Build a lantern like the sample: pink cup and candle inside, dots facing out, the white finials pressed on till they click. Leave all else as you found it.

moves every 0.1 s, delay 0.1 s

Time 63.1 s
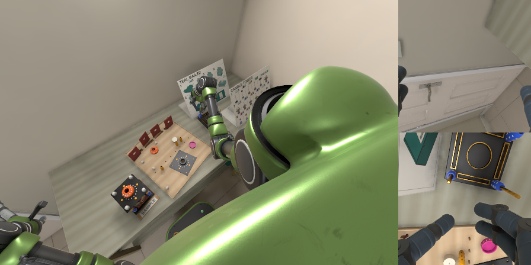C556 R498683418506600496584493446023t500480645i512519647m488519646e526643329 L339649266421547538543588479126t500575645i512426647m488426647e441655217 E460557

R460516448500498500500
R460517448500498501500
R460519448500498501500
R461520450
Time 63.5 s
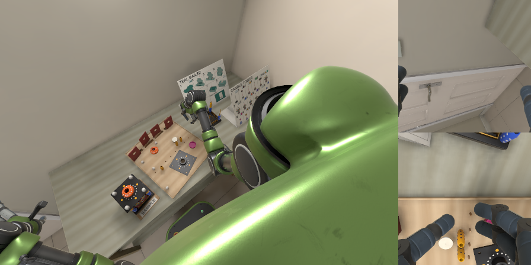C556 R485689402506600497585493447023t500480645i512519647m488519646e524649315 L339649266421547538543588479126t500575645i512426647m488426647e441655217 E460557

R464523454500498500500
R468524460
R478524471
R487520482
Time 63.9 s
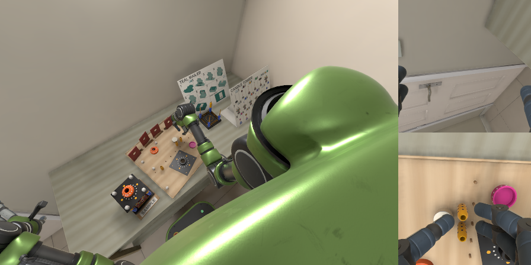C556 R472697386506600497586493449023t500480645i512519647m488519646e524653304 L339649266421547538543588479126t500575645i512426647m488426647e441655217 E460557

R495512491
hold
R500501499
hold
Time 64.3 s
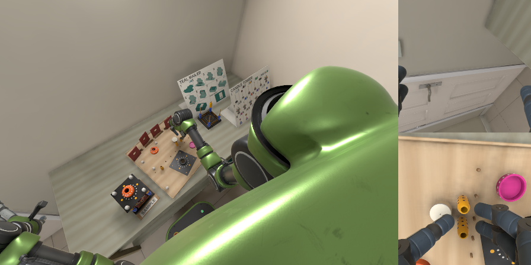C556 R468702381506600497586493449023t500480645i512519647m488519646e524653300 L339649266421547539543588479126t500575645i512426647m488426647e441655217 E460557

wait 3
R502499500
hold
R502500500
R501500500
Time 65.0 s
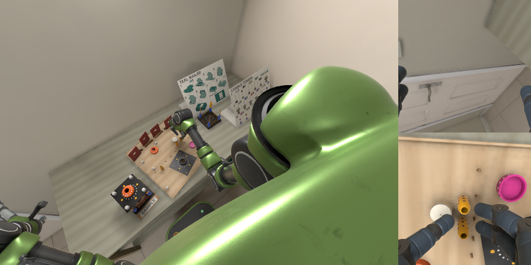C556 R468702382506600497586493449023t500480645i512519647m488519646e524653301 L339649266421547539543588479126t500575645i512426647m488426647e441655217 E460557

hold
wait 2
R500509500500499501500
R500517500
R500522500
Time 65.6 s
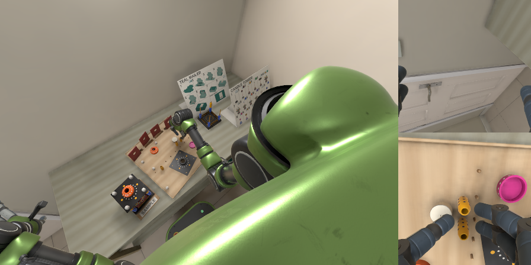C556 R468702382506600497586493449023t500480645i512519647m488519646e524653301 L339649266421547539543588479126t500575645i512426647m488426647e441655217 E460557

R500518500
R501512499
R501505499
hold
